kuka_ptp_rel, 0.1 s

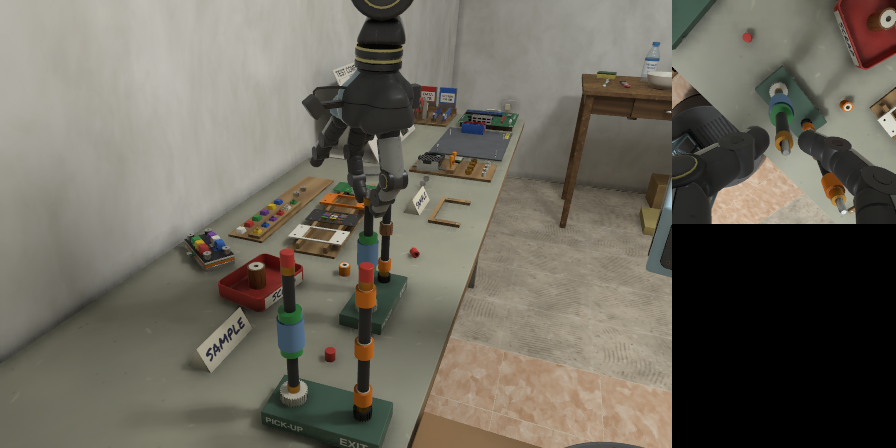R joints -39 20 -10 124 1 35 59, 523 254 223, 5 -3 -100, 86 -50 6, 25, tips 0 -25 176, 30 124 157, 0 23 178, -30 124 158. Torso joints 528. Camera 180 830 499, 51 -74 -43, -82 -57 0

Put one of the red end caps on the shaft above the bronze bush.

PTP_REL {A1 -0.06, A2 -0.51, A3 -0.06, A4 -0.13, A5 -0.11, A6 0.62, A7 0.08}
GRIP(25.1)
SET_ring({ring_x 0.0, ring_y 0.9, ring_z -1.0})
